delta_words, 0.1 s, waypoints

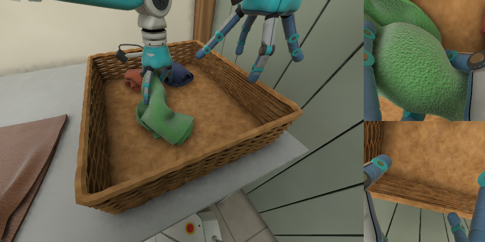R 127 114 261, 1 100 0, 8 0 100, 100, tips 0 -57 123, 92 0 112, 0 56 123, -93 0 111. L -70 243 351, -2 100 -9, -92 1 38, 9, tips 0 33 122, 75 0 122, 0 11 120, -76 0 122. Base. Head -6 49. Camera 291, 0 75 66, 100 0 0

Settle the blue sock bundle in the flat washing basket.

R left 1 open 1t500500500i504500496m500501500r497500497 L left 7 up 16 away 3 ccw 8 close 9t500474489i500500500m500528472r500500500 B500500500 E500499
